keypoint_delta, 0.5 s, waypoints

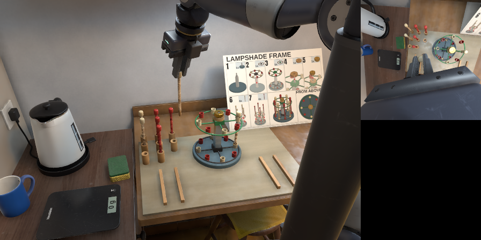R -8 283 702, -19 94 29, 84 1 54, 14. Base. Camera 623, -1 53 85, 100 2 0

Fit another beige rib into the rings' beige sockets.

R629531488522501515502501495
